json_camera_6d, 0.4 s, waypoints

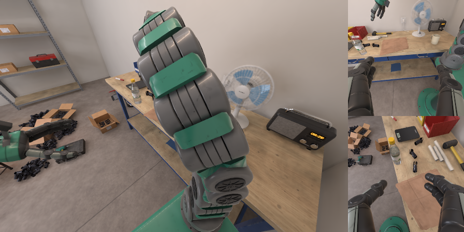R -149 -239 705, -30 21 93, 87 -34 36, 80, tips 0 -49 146, 12 48 147, -12 48 147. L -359 72 394, 71 -9 70, 60 58 -54, 126, tips 0 75 145, 12 -74 147, -12 -74 147. Camera 599, 0 -75 -66
{"right": {"position": [-0.149, -0.239, 0.705], "rotation": [-0.394, -0.915, 0.081, 0.869, -0.343, 0.356], "gripper": 0.080, "thumb": [0.000, -0.049, 0.146], "index": [0.012, 0.048, 0.147], "middle": [-0.012, 0.048, 0.147]}, "left": {"position": [-0.359, 0.072, 0.394], "rotation": [0.358, -0.807, -0.470, 0.604, 0.584, -0.543], "gripper": 0.126, "thumb": [0.000, 0.075, 0.145], "index": [0.012, -0.074, 0.147], "middle": [-0.012, -0.074, 0.147]}}

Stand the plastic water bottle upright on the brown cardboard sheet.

{"right": {"position": [-0.273, -0.291, 0.779], "rotation": [-0.432, -0.889, 0.153, 0.856, -0.351, 0.381], "gripper": 0.080, "thumb": [0.000, -0.049, 0.145], "index": [0.012, 0.048, 0.147], "middle": [-0.012, 0.048, 0.147]}, "left": {"position": [-0.359, 0.072, 0.394], "rotation": [0.357, -0.807, -0.471, 0.603, 0.584, -0.543], "gripper": 0.126, "thumb": [0.000, 0.075, 0.145], "index": [0.012, -0.074, 0.147], "middle": [-0.012, -0.074, 0.147]}}
